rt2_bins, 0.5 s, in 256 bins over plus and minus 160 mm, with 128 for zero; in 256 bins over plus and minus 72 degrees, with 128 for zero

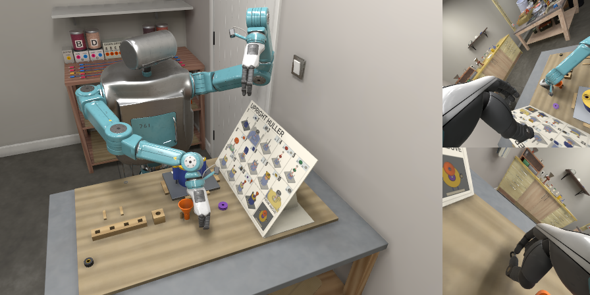R 681 41 39, 0 0 -100, 99 -16 0, 3, tips 18 33 106, 19 58 108, 6 45 65. L 520 262 449, 0 0 -100, -86 50 0, 68, tips 15 -5 124, 23 -88 126, 7 -88 125. Base. Camera 1429 -210 881, -77 32 -55, 38 93 1

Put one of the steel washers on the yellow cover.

0 76 147 180 128 128 145 255 128 128 128 128 128 128 128 128 128 128 128 128 128 128 128 74 128 128 128 128 128 128 128 128 128 128 128 128
